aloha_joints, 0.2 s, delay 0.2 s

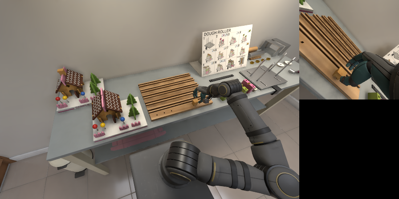R joints 128 88 107 125 -77 66 -2, 329 -256 936, 0 0 -100, 100 0 0, 31, tips 13 18 104, 18 61 105, 3 61 105. Torso joints 505. Base. Head -18 52. Camera 10 135 1470, 59 -19 -79, -31 -95 0
[2.239, 1.528, 1.875, 2.174, -1.338, 1.151, -0.039, 0.39, 0.013, 0.018, 0.104, 0.018, 0.061, 0.105, 0.003, 0.061, 0.105, 0.505, 0.000, 0.000, 0.000, -0.314, 0.907]

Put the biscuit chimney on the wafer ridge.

[2.254, 1.550, 1.801, 2.209, -1.392, 1.098, -0.044, 0.27, 0.013, 0.023, 0.104, 0.018, 0.058, 0.105, 0.003, 0.055, 0.105, 0.505, 0.000, 0.000, 0.000, -0.313, 0.907]
